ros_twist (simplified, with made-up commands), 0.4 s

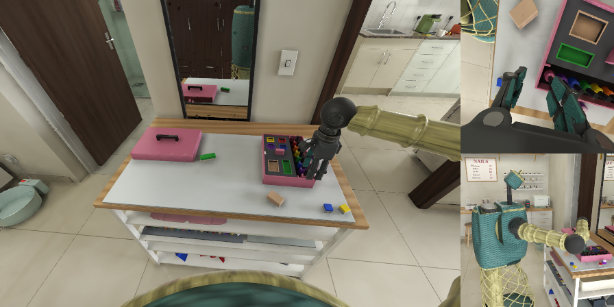R 542 -360 124, 0 0 -100, 98 -21 0, 50. Base. Head -7 43. Camera 133 -11 616, 73 -9 -68, -12 -99 0

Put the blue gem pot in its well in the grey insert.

twist: {linear: {x: -0.195, y: -0.078, z: -0.058}, angular: {x: 0.01, y: 0.00, z: 0.00}}
gripper: {position: 0.050}
cmd_vel: {linear: {x: 0.000, y: 0.000}, angular: {z: 0.000}}
head: {pan: 0.00, tilt: 0.00}
